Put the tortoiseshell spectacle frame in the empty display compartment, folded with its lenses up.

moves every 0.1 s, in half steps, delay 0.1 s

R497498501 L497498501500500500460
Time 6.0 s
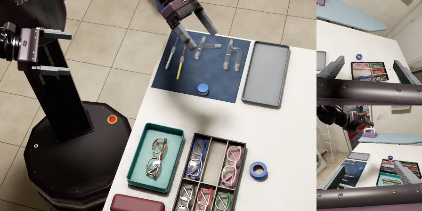C557 R419762462595529505505501400110e311795431 L509765469557550435451456424110e461725589

L496502500500502500460
L493506497501506498460e511518500
L487514495504512495460e526554504
L481524488507518494460e540586503
L477536482507524492460e533582498
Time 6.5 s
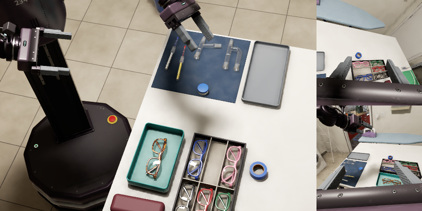C557 R419762462595529505505501400110e311795431 L507769467552550431444460428070e466736590

L470542477507530492460e516552498
L467546476510532491465e506520500
L464548477511534489500e506506496
L466550478511534489500
L468550479510534491500
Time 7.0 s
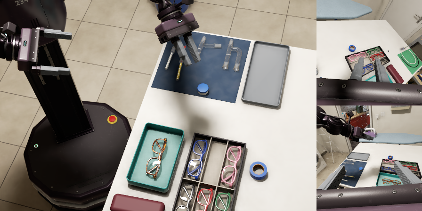C557 R419762462595529505505501400110e311795431 L499782461535553423421472445024e469743590

L468548479510534491500
L466550478510534491500
L468550479510534491500
L465550480511534489500
L465548480511534489500
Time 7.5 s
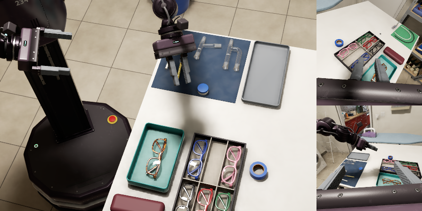C557 R419762462595529505505501400110e312795431 L490797454514559421405484472024e475742584

L467550480510534491500
L467550480510534491500
L467550480510534491500
L467552480511534489500
L468554479511534489500
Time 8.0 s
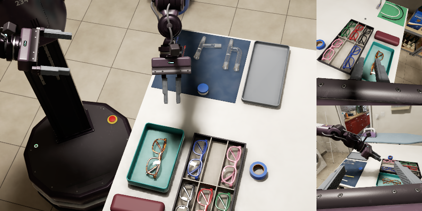C557 R419762462595529505505501400110e312795431 L482811448494567426400495503024e485744573

L468564472510530491500
L469578464507526492500
L472578463507520494500
L479568466503510497500
L486550475501504498500
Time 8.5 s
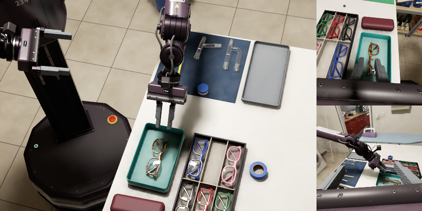C557 R419762461595529505505501400110e312795431 L475831438483572433403500524024e494752555

L491532486
L495514491
hold
hold
L499498502
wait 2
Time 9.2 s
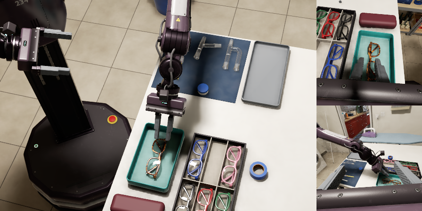C557 R419762462595529505505501400110e312795431 L474836436483572433403500525024e495755551

L497496503
hold
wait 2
L496502499
L494506493
L491516486
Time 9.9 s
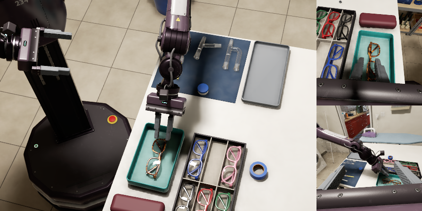C557 R419762462595529505505501400110e312795431 L474836436483572433403500525024e495755551

L487524480
L486532475
L486538475500502500500e506522457
L488540482
L493532486
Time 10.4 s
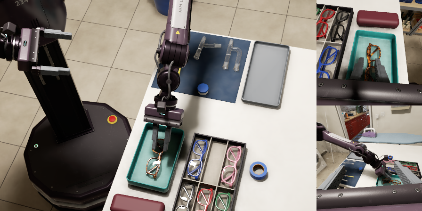C557 R419762461595529505505501400110e312795431 L471845429482572433403500526024e497761541

L493524495
L496512499
L497506501
hold
hold
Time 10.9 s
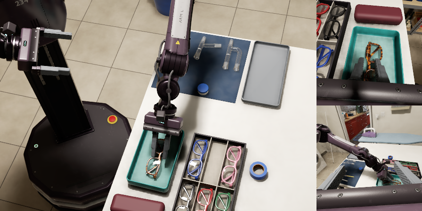C557 R419762462595529505505501400110e312795431 L471850428482572433403500526024e497763539

hold
L497498501500500500496
hold
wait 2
L497496501500500500496
hold
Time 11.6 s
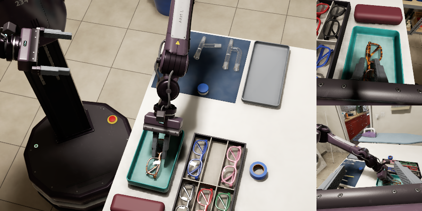C557 R419762462595529505505501400110e312795431 L470850428482572433403500526016e497763539

L499498502500500500496
hold
L497498501500500500497
L497498501
L497498501500500500497
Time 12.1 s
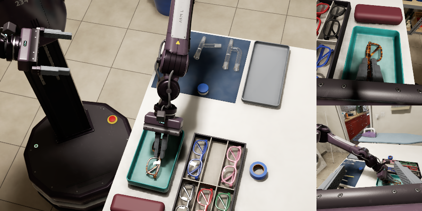C557 R419762462595529505505501400110e312795431 L471850428482572433403499526007e497763539

hold
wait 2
L497494501
L497488501499500497506
L500476500
L502464501500500500500
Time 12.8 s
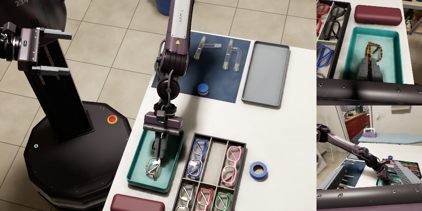C557 R419762462595529505505501400110e312795431 L471849428482572433403500526006e497762540

L502450501
L502438501
L506426500
L511418500
L525422497
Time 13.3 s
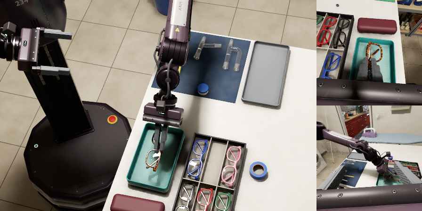C557 R419762462595529505505501400110e312795431 L473833428482572433403500526006e497757545

L548438493
L566460490
R497500501 L580484489500502500500
L584498488
L584502488
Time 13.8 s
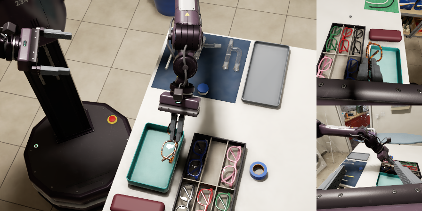C557 R419762462595529505505501400110e312795431 L490821425481572434404500527006e497756545

L580504489
L573502490
L559500491500502500500
L548500493
L536500495
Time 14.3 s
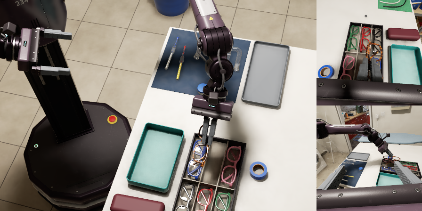C557 R419762462595529505505501400110e311795431 L510823422480572434404499528006e498758538

L522500498e500498483
L511498500
hold
hold
hold
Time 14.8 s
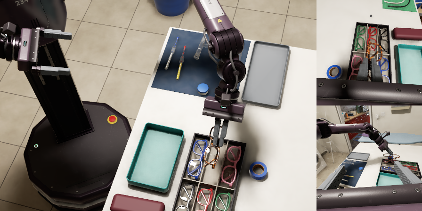C557 R419762462595529505505501400110e311795431 L515823421480572434404499528006e498757536

hold
hold
hold
L497498503
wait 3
L497502501
L497506501
L497514501498500499500
L499520502
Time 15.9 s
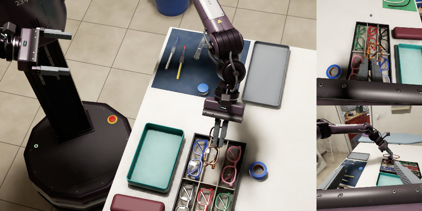C557 R419762462595529505505501400110e311795431 L515824421480572434404499528006e498758536

L499530504
L497536501
L497542501501500498500
L497544501
L497546503
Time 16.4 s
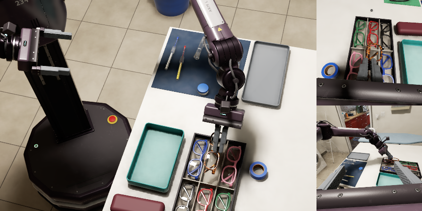C557 R419762462595529505505501400110e311795431 L515835421481572434404500528006e498761534

L497544503
L497542501
L497538501
L497530501
L497524503
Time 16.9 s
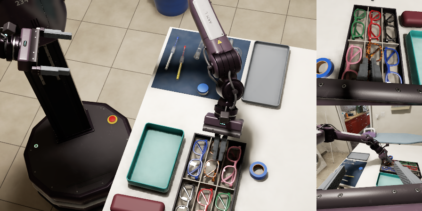C557 R419762462595529505505501400110e311795431 L515847422481572434404500528006e497765531

L495516502
L497508503
L499502502
hold
hold
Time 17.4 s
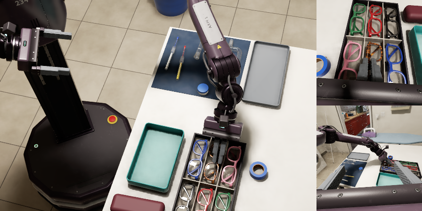C557 R419762462595529505505501400110e311795431 L515850422481572433404500528006e497766530

L497500501
L497500501500500500510
L497500501500500500507
hold
hold
hold
